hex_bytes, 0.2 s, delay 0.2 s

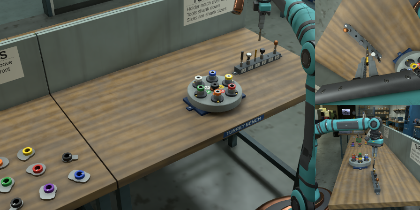R 449 881 1827, 0 100 1, -3 1 -100, 8. Base. Camera 1102, -2 59 81, 100 3 0

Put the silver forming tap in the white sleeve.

63297B841800800800FFC800800800
